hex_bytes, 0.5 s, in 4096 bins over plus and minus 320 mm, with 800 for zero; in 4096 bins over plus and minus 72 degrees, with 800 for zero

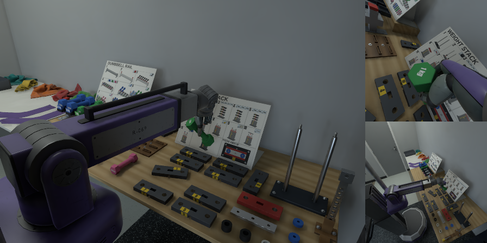R 84 474 946, 0 100 0, 3 0 100, 19, tips 14 30 122, 24 60 122, 6 67 124, -8 29 64, -17 31 56. Base. Camera 630, 1 41 91, 100 -2 0

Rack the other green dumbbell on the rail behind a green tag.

8088037FF800800800F488008008008008008008008008008008008008008008006C2AEB7FE
